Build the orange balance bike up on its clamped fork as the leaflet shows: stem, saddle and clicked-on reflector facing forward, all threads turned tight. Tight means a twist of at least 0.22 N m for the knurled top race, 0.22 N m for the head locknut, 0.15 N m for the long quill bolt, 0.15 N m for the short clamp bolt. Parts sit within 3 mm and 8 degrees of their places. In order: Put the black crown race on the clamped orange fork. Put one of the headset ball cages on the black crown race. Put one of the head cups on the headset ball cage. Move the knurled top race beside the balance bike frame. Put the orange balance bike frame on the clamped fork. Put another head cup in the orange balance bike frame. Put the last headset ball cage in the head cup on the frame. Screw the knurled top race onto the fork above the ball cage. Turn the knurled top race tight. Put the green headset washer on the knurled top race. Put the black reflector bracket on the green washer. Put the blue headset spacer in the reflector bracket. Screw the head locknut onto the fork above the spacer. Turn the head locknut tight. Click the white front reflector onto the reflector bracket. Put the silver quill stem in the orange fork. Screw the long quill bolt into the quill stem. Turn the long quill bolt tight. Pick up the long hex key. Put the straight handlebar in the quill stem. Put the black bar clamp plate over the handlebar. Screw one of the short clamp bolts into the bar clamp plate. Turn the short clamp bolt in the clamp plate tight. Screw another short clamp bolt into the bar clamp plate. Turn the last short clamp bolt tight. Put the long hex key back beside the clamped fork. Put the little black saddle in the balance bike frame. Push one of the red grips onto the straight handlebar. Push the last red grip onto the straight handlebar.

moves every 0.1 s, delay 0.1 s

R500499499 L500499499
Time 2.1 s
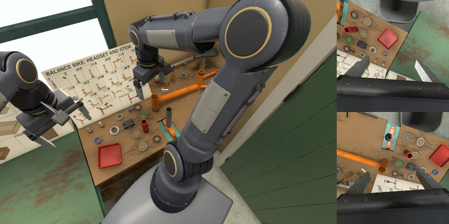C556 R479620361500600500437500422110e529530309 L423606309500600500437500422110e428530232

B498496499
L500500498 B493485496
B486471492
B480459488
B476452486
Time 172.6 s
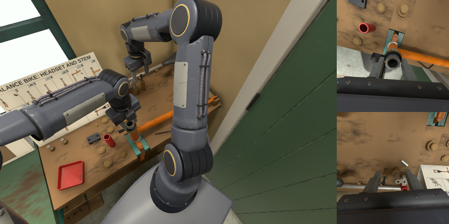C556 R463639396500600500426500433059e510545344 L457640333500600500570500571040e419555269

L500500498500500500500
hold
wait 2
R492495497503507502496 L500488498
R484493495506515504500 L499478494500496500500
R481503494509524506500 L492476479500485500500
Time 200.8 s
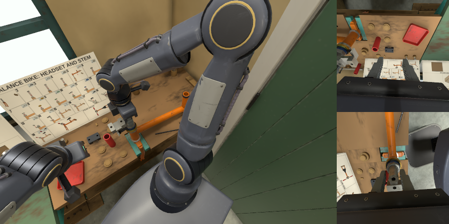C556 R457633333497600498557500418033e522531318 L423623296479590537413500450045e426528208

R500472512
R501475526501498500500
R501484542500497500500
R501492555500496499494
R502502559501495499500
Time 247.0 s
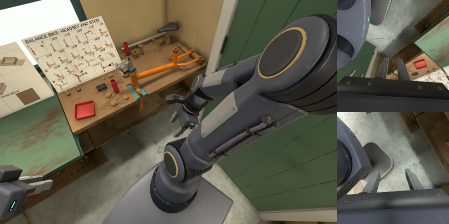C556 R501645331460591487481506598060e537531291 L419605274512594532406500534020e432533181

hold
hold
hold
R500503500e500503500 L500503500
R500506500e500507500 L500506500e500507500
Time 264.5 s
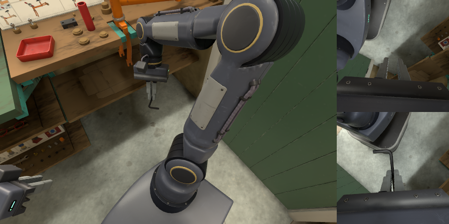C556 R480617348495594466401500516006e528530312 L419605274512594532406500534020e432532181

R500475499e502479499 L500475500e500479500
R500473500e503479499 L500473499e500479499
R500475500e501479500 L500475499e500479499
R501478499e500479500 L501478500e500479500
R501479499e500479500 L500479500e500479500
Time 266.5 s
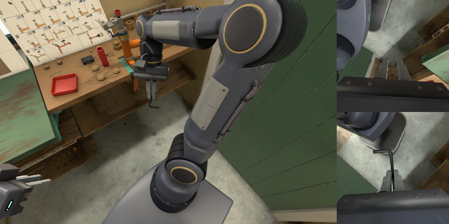C556 R480616348495594466401500516006e529530312 L419603274512594532406500534020e432532180

R500479499e499479500 L501480500e500479500
R501479499e500480500 L500479500e500479500
R501479500e500479500 L500478499e500479500
R500478500e500479500 L500478499e500479500
R500479499e500479500 L500479499e500479500
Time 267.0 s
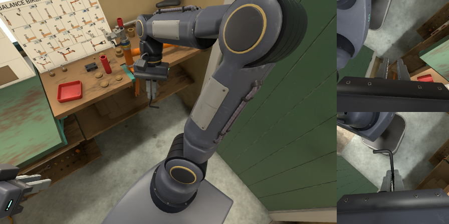C556 R480616348495594466401500516006e529530312 L419603274512594532406500534020e432532180

R500479499e500480500 L501479499e500479500
R501479499e500480500 L501479499e500480500
R500479499e500479500 L500480500e500479500
R500478499e500479500 L500479500e500479500
R500478500e500479500 L500479499e500479500
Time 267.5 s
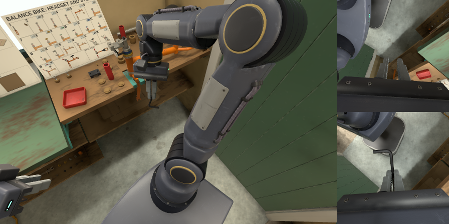C556 R480616348495594466401500516006e529531312 L419603274512594532406500534020e432533180

R501479500e500479500 L501478499e500479500
R500479499e500479500 L501479499e500479500
R501478499e500479500 L500479499e500479500
R501478499e500479500 L500479499e500479500
R500478499e500479500 L500478499e500479500
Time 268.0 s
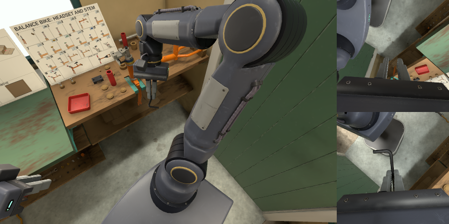C556 R480616348495594466401500516006e529531312 L419603273512594532406500534020e432533180

R500479499e500479500 L501479499e500479500
R500480500e499479501 L501480500e500478501
R500484499e497479501 L501484500e499479501
R500487499e497481501 L500487499e499482501
R501490499e499487500 L500490499e500487500
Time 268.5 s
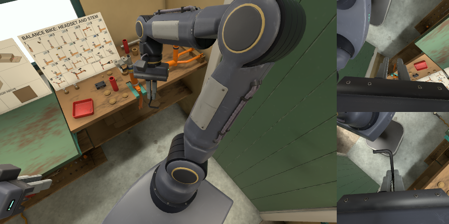C556 R480617348495594466401500515006e529531312 L419604274512594532406500534020e432533181

R501492499e500493500 L500493499e500493500
hold
hold
hold
B501499500
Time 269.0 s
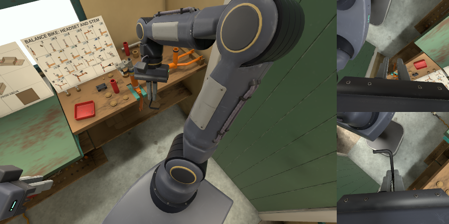C556 R480618348495594466401500516006e528531312 L419605273512594532406500534020e432533181

B506494500
R500499500 B513487500
B521479500
B528471500
B535465500
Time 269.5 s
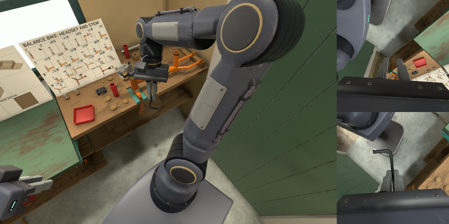C556 R480617348495594467401500516006e529531311 L419605274512594533406500534020e432533179

B540461500
L500499501 B543457500
B546453500
B547452500
B546453500
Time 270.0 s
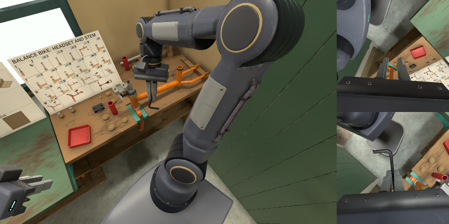C556 R480618348495594466401500516006e529531308 L419605273512594532406500534020e432533177

B546454500
B543458500
B537463500
B533467500
B525474500
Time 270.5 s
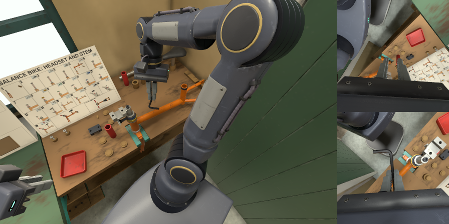C556 R480618348495594466401500516006e529531309 L419605273512594532406500534020e432533178

B519480500
B511489500
hold
hold
hold
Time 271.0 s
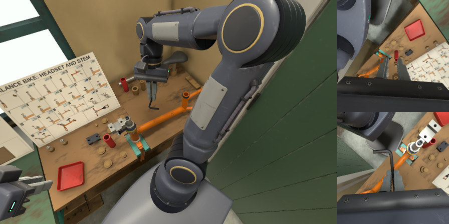C556 R480618348495594466401500516006e529531311 L419605273512594532406500534020e432533180

hold
hold
hold
hold
R490497495502499504500 L503497510497498498500
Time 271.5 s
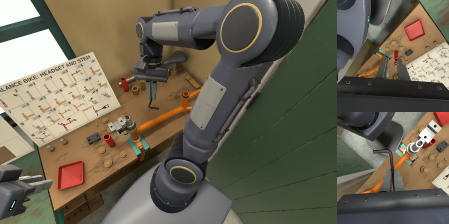C556 R480618348495594466401500516006e528531312 L419605274512594532406500534020e432533181

R479494491504498509500 L506494524494495494500
R466491488506496516500 L510493538490490488500
R456489484507495523500 L513494548486486483500
R452488483509494529500 L516497554483483477500
R454488483509493532500 L517500554484481474500
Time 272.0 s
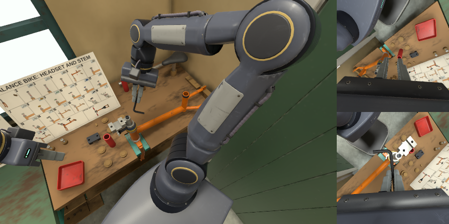C556 R464614343472592475404473508006e535532310 L424602291527595518404524516020e423530202

R452487481508492535500 L516503553487482476500
R453489481506493534500 L513505547492487481500
R455493481504494529500 L510506536495491487500
R462499483503496522500 L506504522498495492500
R472502487502498515500 L502501510500497496500
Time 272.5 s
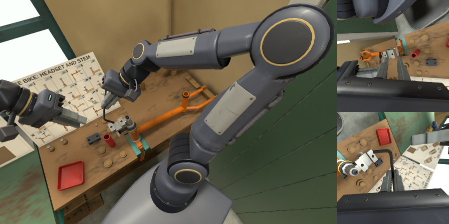C556 R439610333428566478434425491006e542535309 L431605316555583510418556485020e413536234

R482502491502499510500
R491501495501499505500
hold
hold
hold
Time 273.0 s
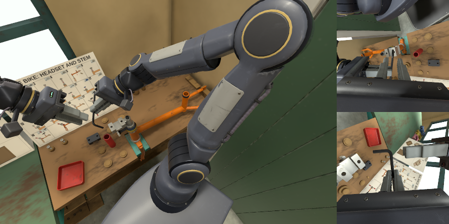C556 R432611330421557477444418489006e535533312 L431605318556582511420558484020e412537236

hold
hold
R501498498
hold
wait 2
L505505499
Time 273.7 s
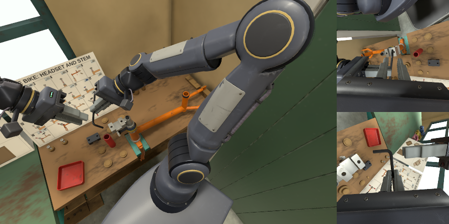C556 R432610330421557477444418489006e536533312 L431605318556582511420558484020e412537236

L509510500
L511513500
L511513500
L510511500
L508509500
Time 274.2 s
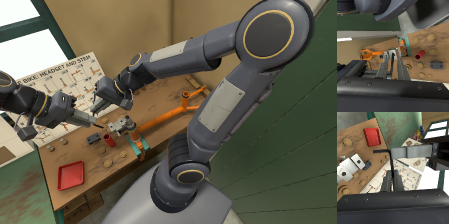C556 R432610330421557477444418489006e536533312 L436611318556582511420558484020e412537238

L504505500
L502501499
hold
L500499499500500501480
L500499499
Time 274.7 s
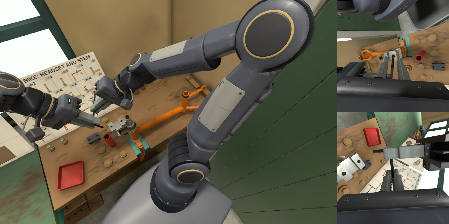C556 R432610330421557477444418489006e536533312 L437613318556582511420557484020e413538239

hold
hold
hold
hold
hold
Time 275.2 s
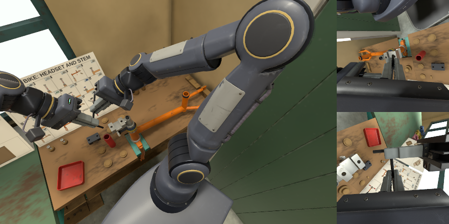C556 R432610330421557477444418489006e536533312 L437613319556582511419557484006e413538239

hold
R500499499500500500510
hold
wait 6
R509493501 L496503498
R518487504 L495505499500498502500
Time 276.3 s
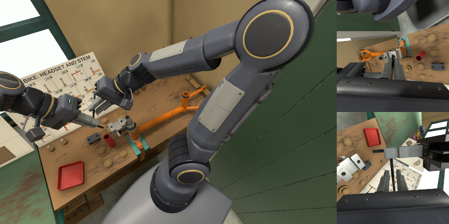C556 R432610330421557477444418489016e536533312 L437613319556582511419557484005e413538239

R527483510501499499500e534513494 L508500508497492509500
R532483516501499496500e529512492 L523493518494486517500
R538488526502498491500 L531492523492480524500
R542493535504496486500 L530496522489477526500
R542498537506495483500 L529502521488478524500
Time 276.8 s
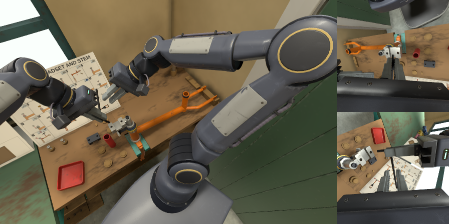C556 R447603338425563477439422486016e549538308 L444612325533593512414536463005e425535243

R543501539507495480500 L530507520488480521500
R544503539509494477500 L522511513492487514500
R544504539510493476500 L512512506496493507500
R544504539511493475500 L504508501
R545504541511493476500
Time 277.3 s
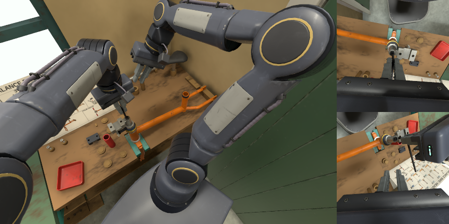C556 R468603357451585481419448472016e540534307 L455616333501600501423501437005e446540257

R545505541510493478500
R543506539509494481500 L501499499500500500500
R539506536508495485500
R533506531507496488500
R524504523505497492500
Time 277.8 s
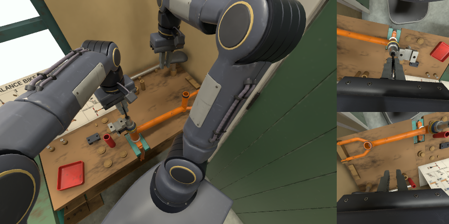C556 R492606379489599494411488457016e527531312 L456617334500600500424500436005e447540258

R516502515504498495500
R508501506
R503500501501500499500
hold
hold
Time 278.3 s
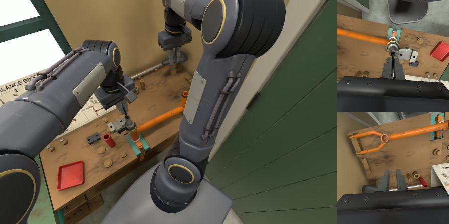C556 R502608388500600500412500453016e522531314 L456617334500600500424500436005e447540258

hold
hold
hold
R499499497
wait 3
L500501498
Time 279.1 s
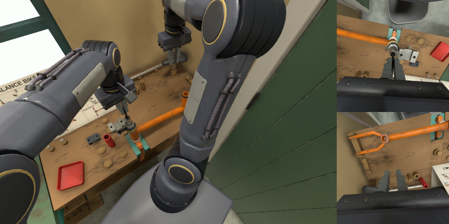C556 R501608388500600500412500453016e522531314 L456617334500600500424500436005e447540258

L500505498
L500506499500504500500
L500504499500510500500
L500503499500514500500
R500499499 L500503499500516500500
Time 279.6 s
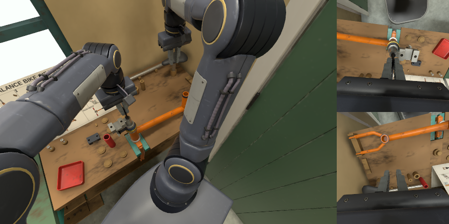C556 R501608388500600500412500453016e522531314 L456619334500600500418500443005e446540258

L500502498500517501500
L500502498500517501500
L501501499500516500500
L501500498500516500500
L501500498500517500500
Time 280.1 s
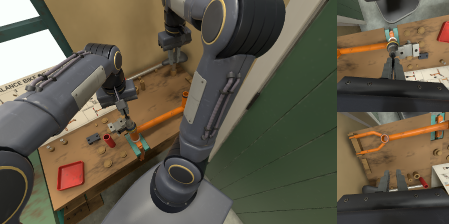C556 R501608388500600500411500453016e522531314 L457620334500600500405500470005e444541259

L500499499500500500500
hold
hold
hold
hold
L500499498501501500500
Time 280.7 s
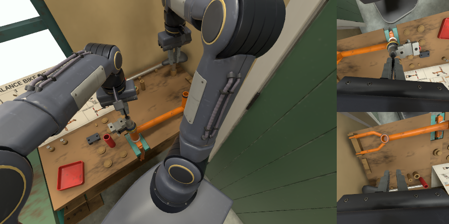C556 R501608388500600500412500453016e522531314 L457620334500600500404500473005e443541259

L500499498501507500500
L501499499500512500500
L500499499500509500500
hold
L500499498500502501500
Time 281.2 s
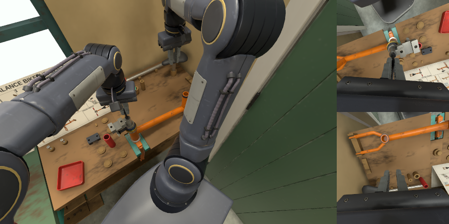C556 R501608388500600500412500453016e522531314 L457620334500600500401500484006e442541259

hold
R499498499500499500520
R495496504500494500500 L500499498500498501500
R490497511501488499500 L500499498500495501500
R482511519502478499500 L500498499500494500500
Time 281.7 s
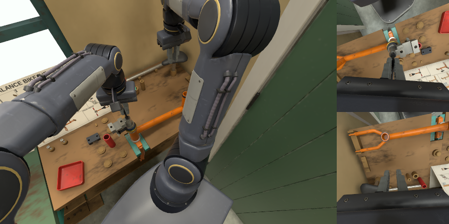C556 R500608390500600500414500448016e520531315 L457620334499600501402500482005e443541259

R476527526502469498500 L500496499500494500500
R474535530502465498500 L500491498
R473537531503463499500 L498487497500499500500
R473537531503463499500 L488487489500499500500
R471538533503462499500 L476488479500498500500
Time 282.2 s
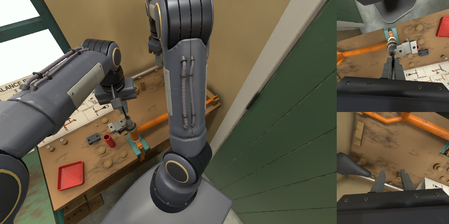C556 R487623405502600504459504409036e502536329 L456616333500600500403500475005e443540258

R469538533503463500500 L464489470500498500500
R470537532504467501500 L458489466500498500500
R470537533504471501500 L456488463500497500500
R470536534503474501500 L455489462500497500500
R469537535502476501500 L454489462499497500500
